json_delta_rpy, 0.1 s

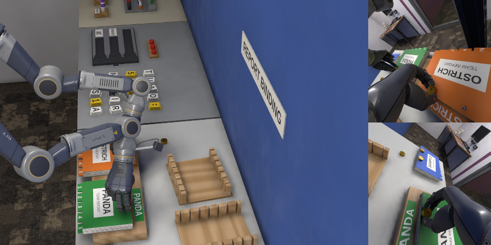R 511 -181 932, 1 0 -100, -31 -95 0, 20, tips 14 29 124, 24 64 126, 7 64 126, -10 43 56, -22 42 51. L 510 79 932, 0 -1 -100, 61 79 0, 20, tips 15 -30 124, 24 -65 125, 6 -65 125, -10 -43 56, -22 -42 51. Base. Camera 520 -1451 2135, 11 81 -58, 99 -14 0

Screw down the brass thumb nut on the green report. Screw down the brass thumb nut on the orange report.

{"right": {"position": {"x": -0.3, "y": -0.3, "z": 0.6}, "rotation": {"roll": 0.0, "pitch": 0.0, "yaw": 6.8}, "grip": 0.26, "thumb": {"thumb_x": -0.1, "thumb_y": -1.7, "thumb_z": 0.1}, "index": {"index_x": 0.1, "index_y": 1.7, "index_z": 0.1}, "middle": {"middle_x": 0.0, "middle_y": 1.7, "middle_z": 0.1}}, "left": {"position": {"x": 0.1, "y": 0.3, "z": 0.6}, "rotation": {"roll": 0.0, "pitch": 0.0, "yaw": 6.9}, "grip": 0.26, "thumb": {"thumb_x": 0.0, "thumb_y": 1.7, "thumb_z": 0.1}, "index": {"index_x": -0.2, "index_y": -1.5, "index_z": 0.1}, "middle": {"middle_x": 0.0, "middle_y": -1.6, "middle_z": 0.1}}}
